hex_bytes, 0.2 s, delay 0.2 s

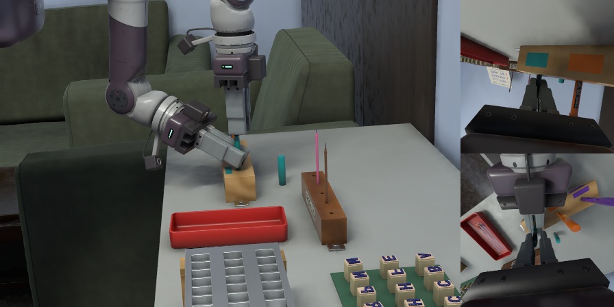R -5 346 1214, 0 100 0, 28 0 96, 15. L -10 398 1212, 82 43 -37, 41 1 91, 9. Base. Camera 466, -2 31 95, 100 6 0

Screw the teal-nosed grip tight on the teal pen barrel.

8347BC804800800800D75800800800800800800FFE800800800
